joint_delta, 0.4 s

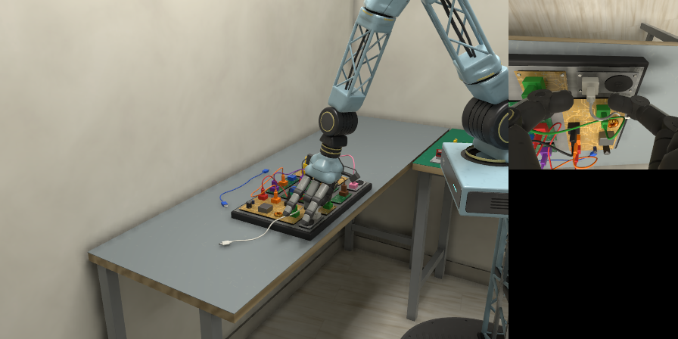R joints -25 27 -20 138 54 8 -111, 543 46 68, 21 -2 -98, 41 91 7, 41, tips 0 -36 158, 30 125 157, 0 28 160, -30 125 157. Torso joints 499. Base. Camera 443 1474 739, 18 -92 -36, -98 -19 -3

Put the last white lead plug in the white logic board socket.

R361470349488347614663492t500507500i500500500m500499500r500500500 B500500500
